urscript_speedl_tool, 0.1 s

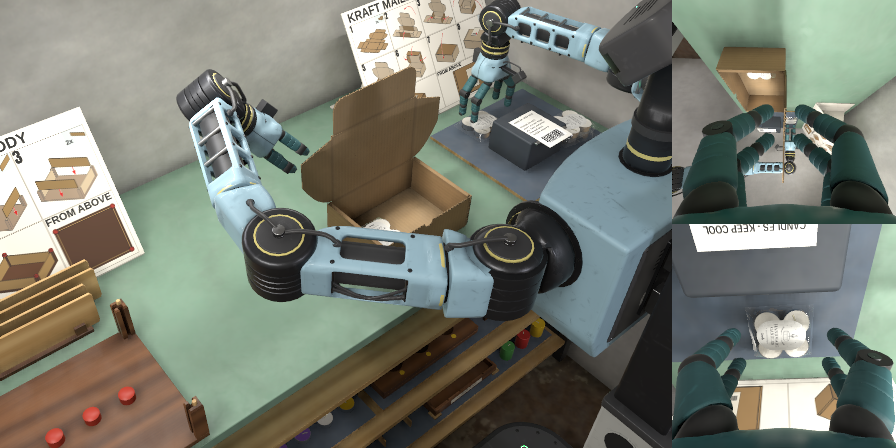R 341 932 1384, 0 100 -1, -80 0 -60, 90, tips 19 -53 131, 19 53 131, -19 53 131, -19 -53 131. L -80 767 992, 51 77 40, -63 2 78, 21, tips 19 19 131, 19 -18 131, -19 -19 131, -19 19 131. Base. Camera 1808, 0 69 73, 100 0 0

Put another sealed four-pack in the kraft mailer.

speedl(in_tool([0.005, 0.003, 0.121, 0.00, 0.00, 0.00]), a=5) # right
rq_move(49) # right
set_thumb([0.000, 0.000, 0.000]) # right
set_index([0.000, 0.000, 0.000]) # right
set_middle([0.000, 0.000, 0.000]) # right
set_ring([0.000, 0.000, 0.000]) # right
speedl(in_tool([0.000, 0.000, 0.000, 0.00, 0.00, 0.00]), a=5) # left
rq_move(206) # left
set_thumb([0.000, 0.000, 0.000]) # left
set_index([0.000, 0.000, 0.000]) # left
set_middle([0.000, 0.000, 0.000]) # left
set_ring([0.000, 0.000, 0.000]) # left
set_base([0.000, 0.000, 0.00])
